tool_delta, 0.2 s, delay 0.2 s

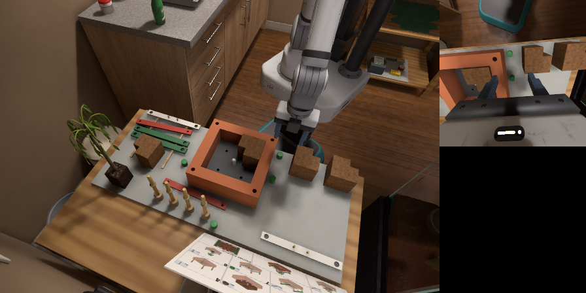R 204 626 471, 0 100 -1, 93 0 -37, 66. Camera 797, -1 82 57, 100 1 0

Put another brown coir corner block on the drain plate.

R535561524500501501500
